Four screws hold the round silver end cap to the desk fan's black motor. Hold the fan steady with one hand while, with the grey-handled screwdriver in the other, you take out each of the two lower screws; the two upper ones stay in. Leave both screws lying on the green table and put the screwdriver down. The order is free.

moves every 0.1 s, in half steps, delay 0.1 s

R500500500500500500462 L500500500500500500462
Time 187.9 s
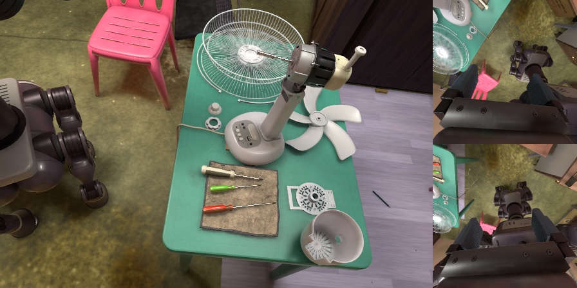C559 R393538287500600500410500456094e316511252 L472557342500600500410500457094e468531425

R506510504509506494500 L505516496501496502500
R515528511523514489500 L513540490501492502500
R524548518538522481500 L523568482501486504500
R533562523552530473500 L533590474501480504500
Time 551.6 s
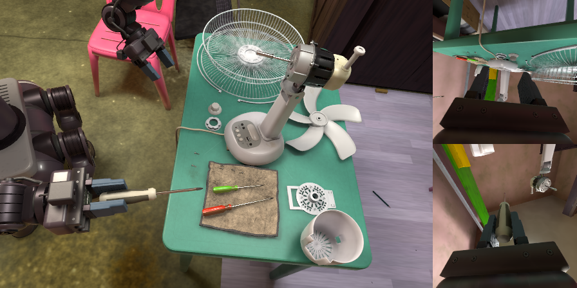C559 R476618291599500515485500599025e358571273 L480653399562568461555499584056e486544427

L494500517
hold
L502500499
hold
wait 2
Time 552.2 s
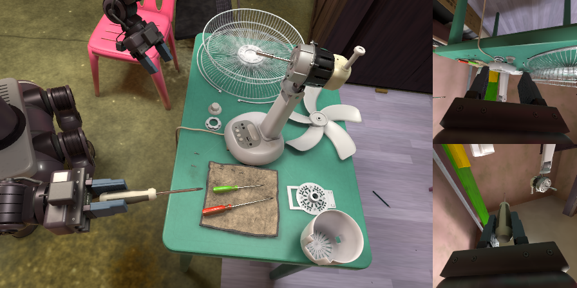C559 R476618291599500515485500599025e358571273 L479653403559570460556500583056e485541428

hold
L502500499
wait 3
R500504500 L500504500
R500518500e491534488 L498514501501502502500e501512497
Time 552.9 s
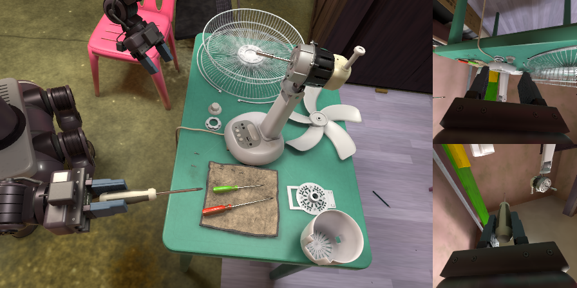C559 R476618291599500515485500599025e358571273 L479653403559570460556500583056e485541428

R500534500e484568476 L498528501e503526492
R499552498503500501500e480590465 L499540503503500501500e509540484
R501556497503500501500e482598466 L500548500e511550478
R499564503e484608470 L499556503e514560475
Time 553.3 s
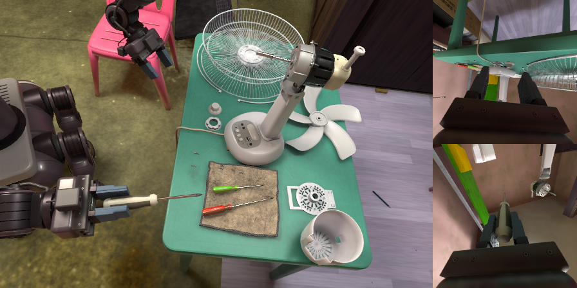C559 R476626291599501515485499599025e356582269 L479659403558571461557499582056e486546427

R501556502502500499500e486598471 L499552503500500500500e515556473
R500548500e490588470 L498544501e514550471
R499542498e492582469 L498540501503500501500e514546471
R499544503e493582471 L499542503e516550470
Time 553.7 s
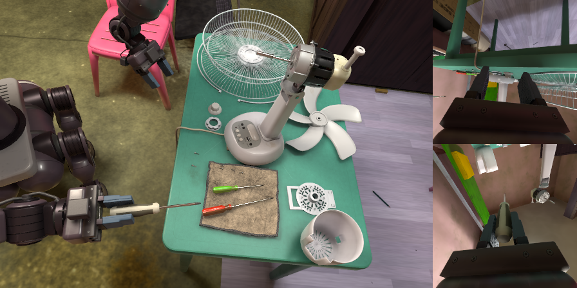C559 R476638291599501515485498599025e353603263 L478670403558572461557499582056e489558421

R500544500e495580472 L500542500e515552468
R501542502e497576471 L500542500e516554470
R500540500e499574470 L500542500e516556470
R500538500e503568469 L500540500e516556470
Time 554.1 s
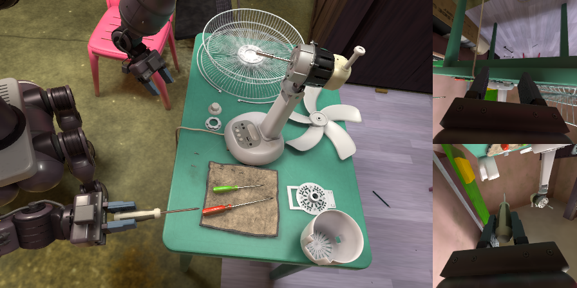C559 R476647291599501515485498599025e352619257 L478679404558572462557498582056e492568415

R500538500e505566470 L502542499e516556470
R500536500e505564470 L502540499497500499500e515556473
R501532502e507562469 L502540499e513556473
R502524499497498499500e510554466 L501532497497500499500e515552473
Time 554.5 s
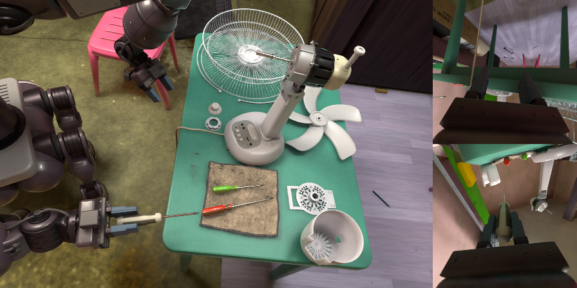C559 R476655291599500515485498599025e353633251 L479688404558572461557499582056e495580409

R500512500497500497500e509540468 L500522496497500497500e512540476
R500496500497500497500e502522484 L500508494e504520490
Re499508498 L501502497497500499500
L501500502
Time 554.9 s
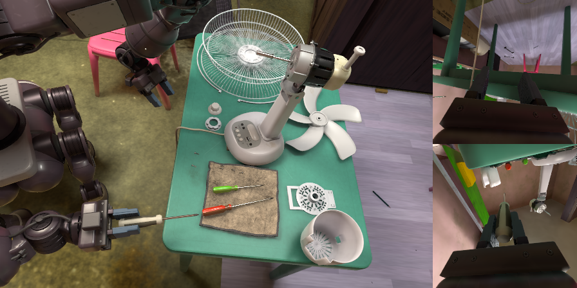C559 R476656291599500515485501599025e355642245 L479691402559570460557500582056e498588404

hold
hold
R515508500501502502500
R533514502
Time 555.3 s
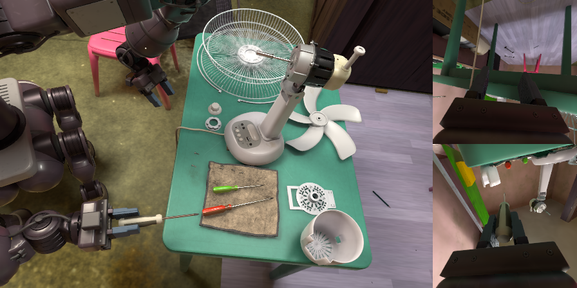C559 R476657291599500515485500599025e354642245 L479691403559570460557500582056e497588404

R552522505500504504500
R562528505500506504500
R569528507500506504500
R571532506500506506500
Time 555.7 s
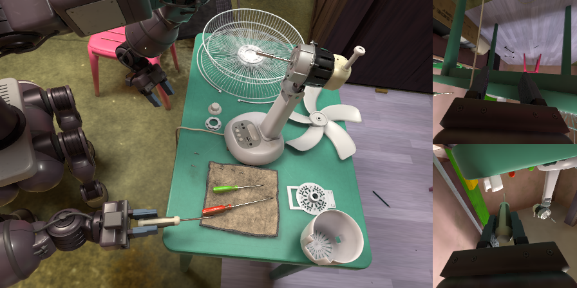C559 R488661292599502512488500599025e362643252 L479691403559570460557500582056e497588404

R562538503500506504500
R546544503
R525546503501502502500
R512538502
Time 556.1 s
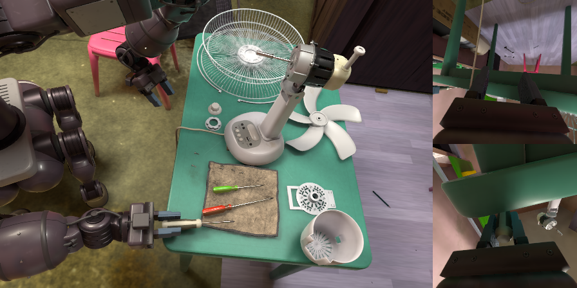C559 R500669293599505509491500600025e371647268 L479692403559570460557500582056e497588404

R503528501
R500520500e504502509
R500510500
hold
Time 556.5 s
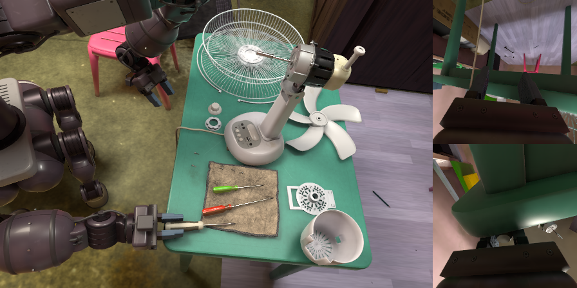C559 R500673293600504509491500600025e371651274 L479691403559570460557500582056e497588404

hold
R500508500500500504515
hold
hold
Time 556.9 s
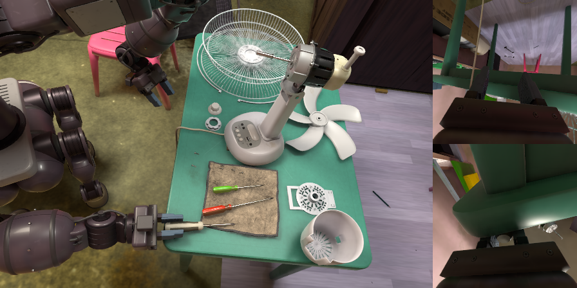C559 R500674293600505508492500600025e371651274 L479691403559570460557500582056e497588404

R502508499
R501508504501498502500
hold
hold
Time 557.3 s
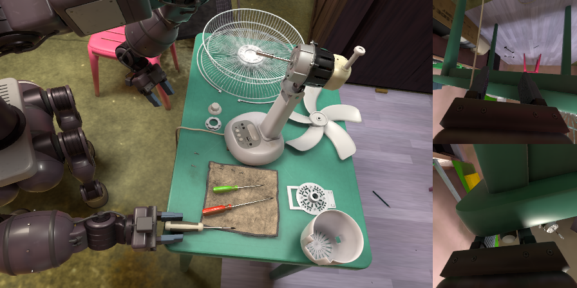C559 R500674292600504508492500600040e371651274 L479691403559570460557500582056e497588404

hold
R502498506499498503511
R500488504
R495470504
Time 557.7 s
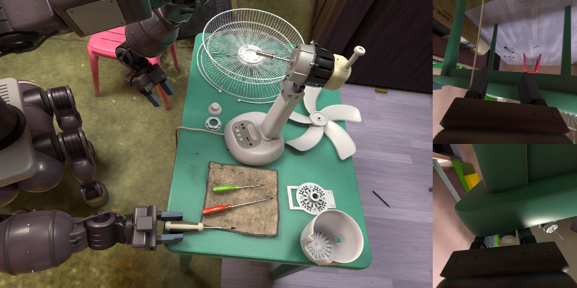C559 R500673293600505508492500600040e371651274 L479692403559570460557500582056e497588404

R487452499
R475444497
R464444495
R448448495
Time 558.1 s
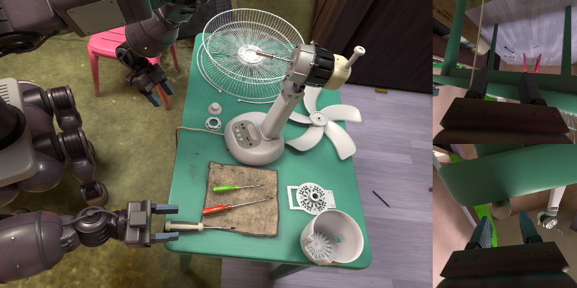C559 R496664293599505509491500600051e370645264 L479692403559570460557500582056e497588404

R439452494
R439458494
R447464495
R458474497
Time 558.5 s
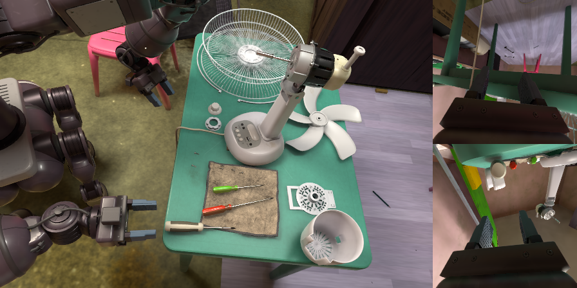C559 R484654292599506509491500600051e364635249 L479692403559570460557500582056e497588404

R471480498
R487490499
hold
hold
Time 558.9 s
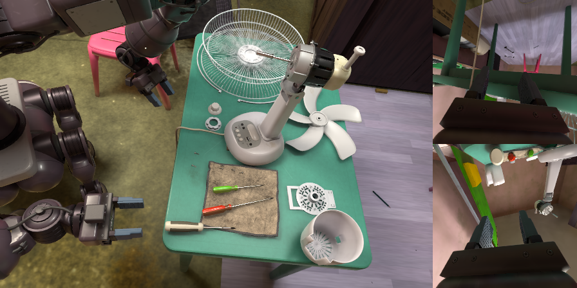C559 R479651291599506509491500600051e360632243 L479692403559570460557500582056e497588404

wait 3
R502502499
hold
R503502501
hold
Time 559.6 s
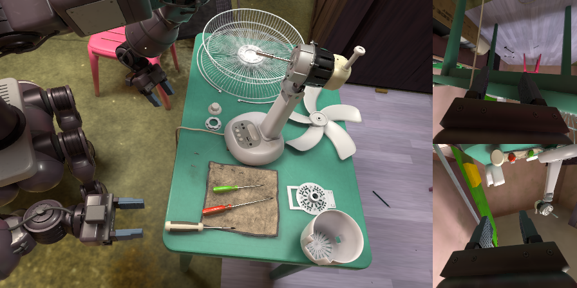C559 R479651291599506509491500600051e360632243 L479692403559570460557500582056e497588404

hold
hold
hold
hold
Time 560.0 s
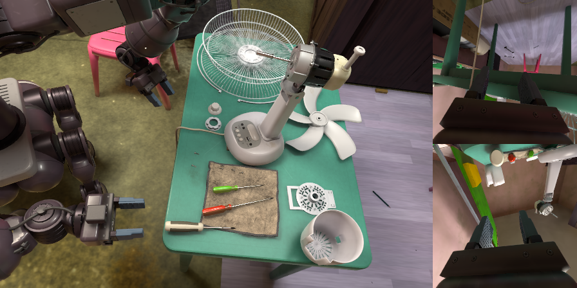C559 R480651291599506509491500600051e360632243 L479692403559570460557500582056e497588404

hold
hold
hold
hold
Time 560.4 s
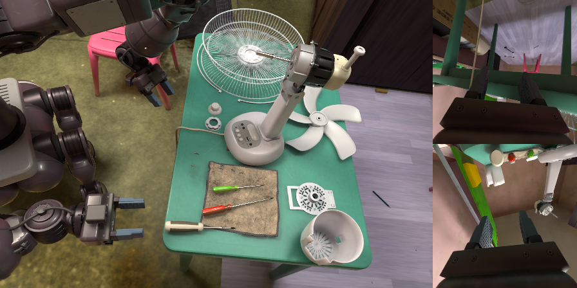C559 R480651291599506509491500600051e360632243 L479692403559570460557500582056e497588404

done
